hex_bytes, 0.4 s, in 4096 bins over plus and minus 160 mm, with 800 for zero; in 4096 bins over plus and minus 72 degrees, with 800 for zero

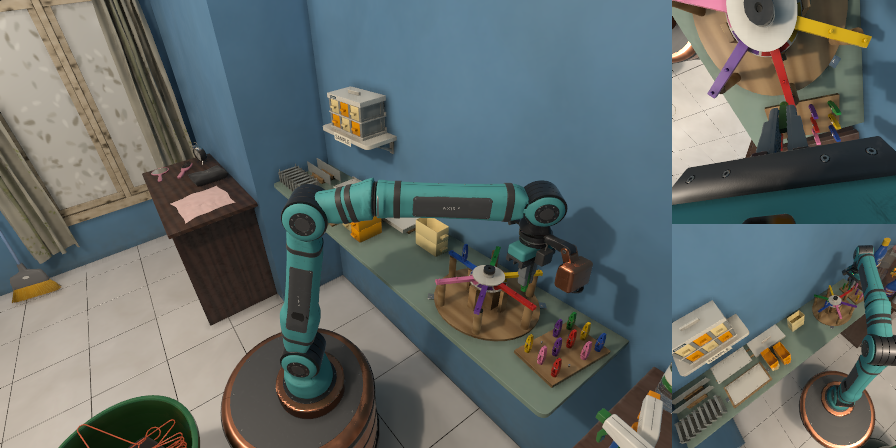R 411 690 715, 0 100 -1, 91 0 42, 9. Base. Camera 1718, -6 55 84, 99 11 0

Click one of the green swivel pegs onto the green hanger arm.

D09A0E7C37F77F77F0FFA800800800
